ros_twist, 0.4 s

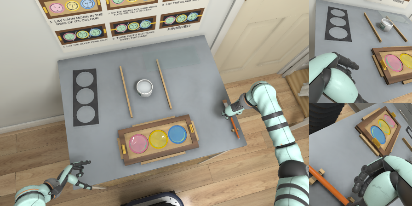R 475 -398 48, 1 -21 -98, 0 98 -21, 18, tips 13 2 104, 16 32 94, 4 34 92. L 369 210 111, -25 -81 -54, -92 2 39, 61, tips 13 11 103, 13 -89 104, 5 -37 63. Base. Camera 270 50 980, 33 -14 -93, -24 -97 6

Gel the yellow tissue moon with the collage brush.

right_twist: {linear: {x: -0.003, y: 0.003, z: -0.042}, angular: {x: 0.00, y: 0.00, z: 0.00}}
right_gripper: {position: 0.019}
right_thumb: {thumb_x: 0.000, thumb_y: 0.000, thumb_z: 0.000}
right_index: {index_x: 0.000, index_y: 0.000, index_z: 0.000}
right_middle: {middle_x: 0.000, middle_y: 0.000, middle_z: 0.000}
left_twist: {linear: {x: 0.000, y: 0.000, z: 0.000}, angular: {x: 0.00, y: 0.00, z: 0.00}}
left_gripper: {position: 0.061}
left_thumb: {thumb_x: 0.000, thumb_y: 0.000, thumb_z: 0.000}
left_index: {index_x: 0.000, index_y: 0.000, index_z: 0.000}
left_middle: {middle_x: 0.000, middle_y: 0.000, middle_z: 0.000}
cmd_vel: {linear: {x: 0.000, y: 0.000}, angular: {z: 0.000}}
